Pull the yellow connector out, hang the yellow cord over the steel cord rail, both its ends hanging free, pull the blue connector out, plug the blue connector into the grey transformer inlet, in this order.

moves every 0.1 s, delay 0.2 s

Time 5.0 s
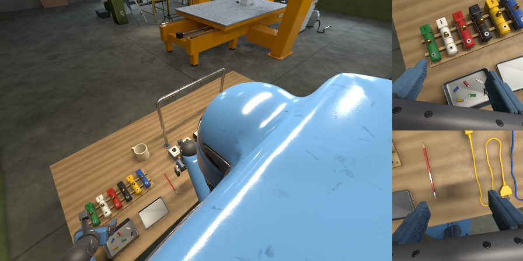C548 R487685349489598514580501560094e525650271 L402684286471581551596520521094e464652191

hold
B500500496
B500501485
B499502471
B498502458
B498503446
B498503437
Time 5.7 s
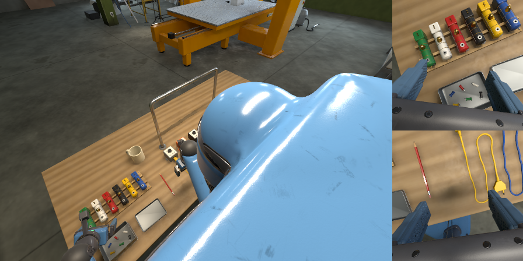C548 R488685349489598514580501560094e526650271 L403684286472581551596520521094e465652191

B498504431
B498504429
B498504429
B498503432
B499503439
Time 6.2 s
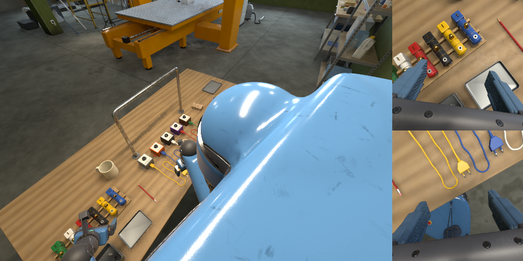C548 R488685349489598514580501561094e525650271 L402684286472581551596520521094e464652191

B499503449
B499502461
B499501474
B499501488
hold
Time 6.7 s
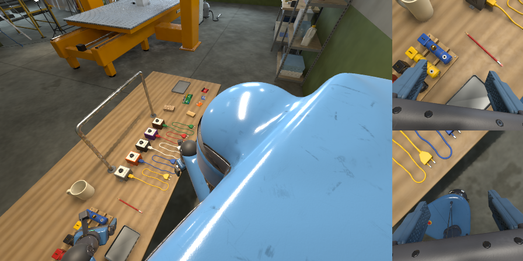C548 R487685349488598514580501561094e525650271 L402684286471581551596520521094e465652191

hold
hold
hold
R490501501500497500500
R478501502501493501500
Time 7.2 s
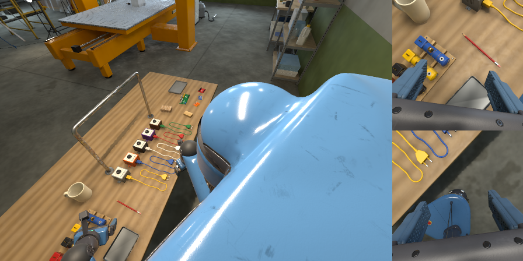C548 R488685349489598514580501561094e526650271 L402684286471581551596520521094e464652191

R464502503502489501500
R454504503502486502500
R448505503502485502500
R446506504502486503460
R446507504502488504460
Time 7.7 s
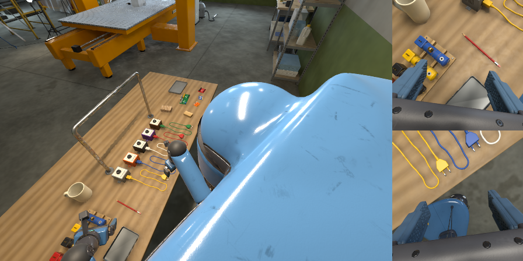C548 R470687350484598514567500574094e524651278 L402684286471581551596520521094e464652191

R446508504503489504460
R446508504503490504500
R445509504502491504500
R446511504502492505460
R447514504502493505472
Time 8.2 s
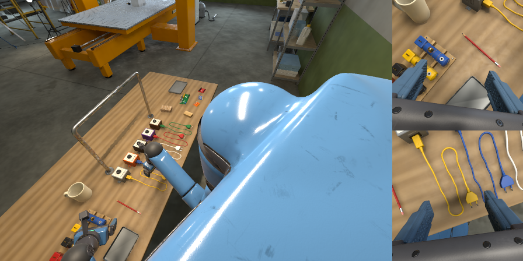C548 R437692352475596514548500588069e511651293 L402684286471581551596520521094e464652191

R448516503502494506500
R448516504502494506500
R451518504502495506500
R455518503501496506500
R466515502501496505500
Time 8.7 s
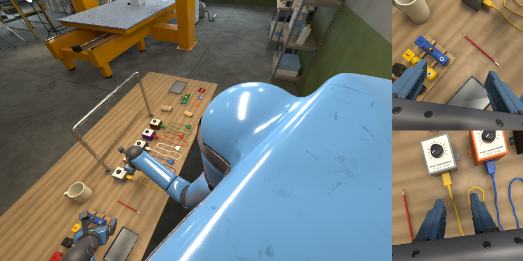C548 R411700354466593514538500592041e499648300 L402684286471581551596520521094e464652191

R477510502502496503500
R489505502502497502500
hold
hold
R501500500
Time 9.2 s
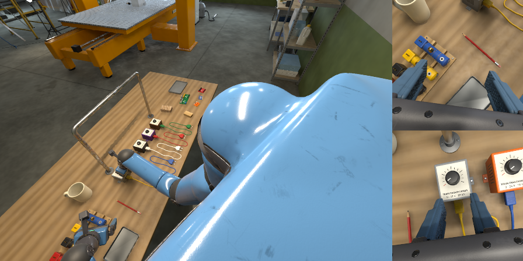C548 R398706355460591514532500595041e489644305 L402684286472581551596520521094e465652191

R501501500
R502507499
R504515497
R507523496
R508526495
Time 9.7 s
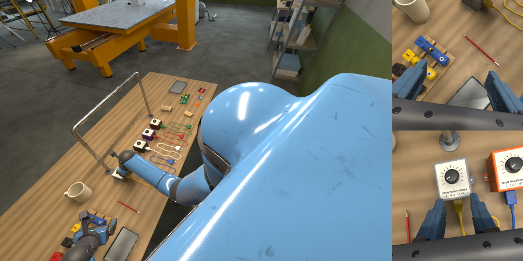C548 R399709354460590514532500595041e490645304 L402684286472581551596520521094e465652191

R507525496
R504522497
R501518499
R499513500
R499507500
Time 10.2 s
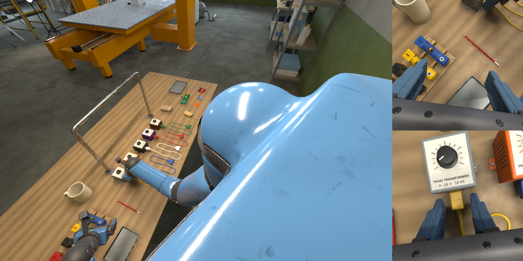C548 R401721353460590514532500595041e490645304 L402684286471581551596520521094e464652191

hold
hold
R501499500500500500460
hold
hold
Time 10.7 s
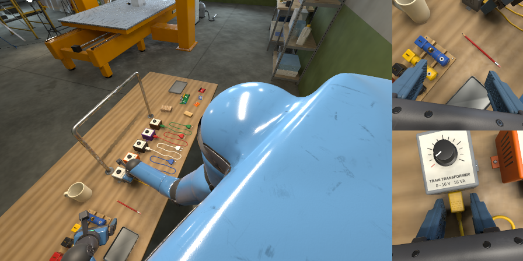C548 R401724353460590514532500595041e489645305 L402684286472581551596520521094e464652191

hold
hold
hold
hold
hold
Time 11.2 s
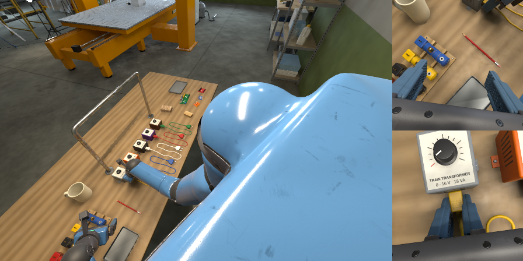C548 R401724353460591514532500595019e489645305 L402684286472581551596520521094e464652191

hold
hold
R500499501
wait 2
R505499499
R511499498
R516499495
R520500493499500499500
R521504493498500495500
R516507496498500493511
R505505499499500495500
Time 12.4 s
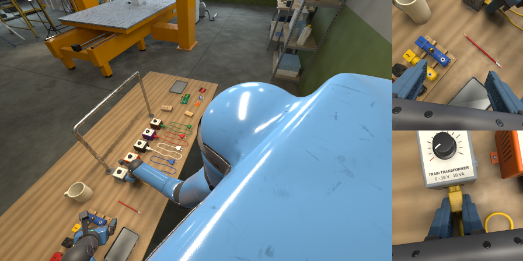C548 R407724351460591513531500595019e495647302 L403684286472581551596520521094e465652191

R500503500
hold
hold
hold
hold
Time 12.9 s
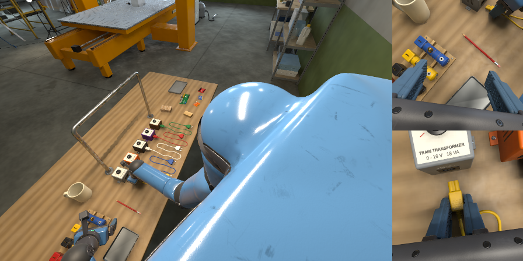C548 R409726350465593512532500595030e493646302 L403684285472581551596520521094e465652191

hold
hold
hold
hold
hold
